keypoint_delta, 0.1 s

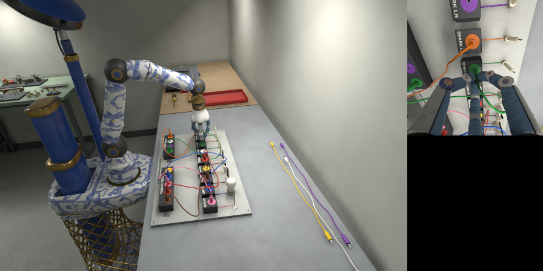R -54 609 1000, 0 100 0, 88 0 -48, 7, tips 0 -8 147, 12 7 147, -11 7 147. Base. Camera 702, -4 52 85, 100 7 0

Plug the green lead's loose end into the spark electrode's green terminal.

R501504500504500497491500504t500503500i495497500m505497500 B500500500
